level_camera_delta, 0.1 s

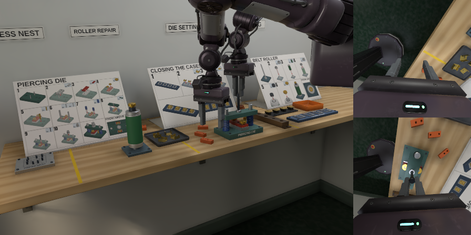R 238 230 1113, 0 100 0, -72 0 69, 15. L 102 280 890, 0 100 0, -77 0 63, 59. Base. Camera 399, -1 28 96, 100 5 0

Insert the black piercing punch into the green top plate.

R501506500500500500486 L500500500 B500500500
